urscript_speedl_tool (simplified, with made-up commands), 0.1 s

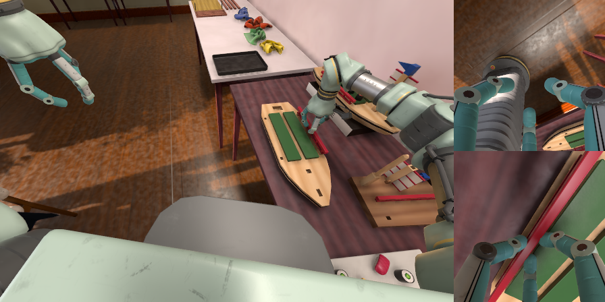R 351 490 479, 9 100 -1, -99 9 -14, 21, tips 0 -12 147, 18 12 146, -18 12 146. L -342 227 321, 1 100 0, -15 0 99, 46, tips 0 31 146, 26 -15 147, -27 -15 147. Base. Camera 585, 0 81 59, 100 0 0

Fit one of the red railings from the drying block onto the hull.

right: speedl(in_tool([-0.006, 0.004, 0.025, 0.00, 0.00, 0.00]), a=5)
right: rq_move(244)
right: set_thumb([0.000, 0.000, 0.000])
right: set_index([0.000, 0.000, 0.000])
right: set_middle([0.000, 0.000, 0.000])
left: speedl(in_tool([0.000, 0.000, 0.000, 0.00, 0.00, 0.00]), a=5)
left: rq_move(173)
left: set_thumb([0.000, 0.000, 0.000])
left: set_index([0.000, 0.000, 0.000])
left: set_middle([0.000, 0.000, 0.000])
set_base([0.000, 0.000, 0.00])
